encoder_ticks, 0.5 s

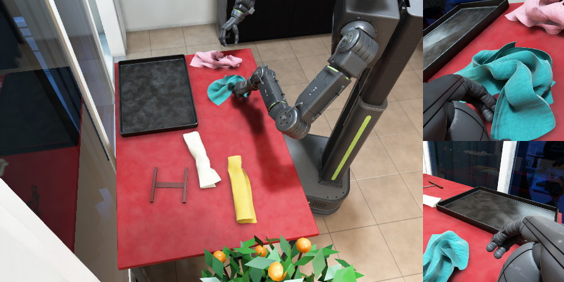R joints 101 37 -146 89 36 23 96, 531 -124 142, -24 52 -82, 85 53 9, 40, tips 12 13 104, 20 65 105, 6 65 105, -8 34 55, -18 33 50. L joints 32 37 -72 110 13 -63 80, 430 60 20, -8 -24 -97, -100 0 9, 30, tips 13 -17 105, 20 -59 105, 5 -60 105, -8 -34 56, -18 -33 50. Torso joints 759. Base. Camera 330 1171 1161, 13 -58 -81, -97 -23 1
3200,2468,381,3056,2460,2305,3140,40,12,13,104,20,65,105,6,65,105,-8,34,55,-18,33,50,2410,2471,1225,3296,2200,1329,2963,30,13,-17,105,20,-59,105,5,-60,105,-8,-34,56,-18,-33,50,759,0,0,2048

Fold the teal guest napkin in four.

3200,2468,381,3056,2460,2305,3140,40,12,13,104,20,65,105,6,65,105,-8,34,55,-18,33,50,2410,2471,1225,3296,2200,1329,2963,12,13,-26,105,20,-50,105,5,-49,106,-8,-33,56,-18,-33,50,759,0,0,2048
